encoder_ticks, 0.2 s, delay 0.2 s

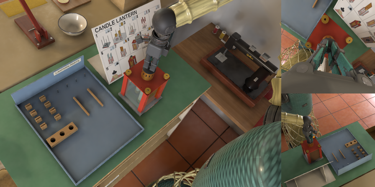R joints 140 46 42 125 -66 -67 48, 586 -209 274, 0 1 -100, 21 -98 -1, 13. Torso joints 722. Base. Camera 356 394 1056, 19 -50 -85, -79 -59 17
3638,2573,2527,3471,1298,1290,2589,13,722,0,0,2048

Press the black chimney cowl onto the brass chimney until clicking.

3627,2567,2520,3471,1288,1301,2593,7,722,0,0,2048
